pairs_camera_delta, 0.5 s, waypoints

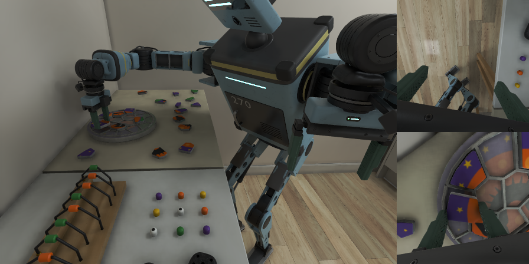R -384 -38 861, -1 87 49, 24 -47 85, 51. L 231 63 388, -1 88 48, -98 -11 18, 110. Base. Camera 439, 1 -88 -48

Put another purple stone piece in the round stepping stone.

R: position x=-1 y=+2 z=-2 rotation rx=-0.1 ry=+0.3 rz=+0.4 grip=-10 | L: position x=+1 y=+0 z=+0 | base forward=+0 left=+0 turn_left=+0.0
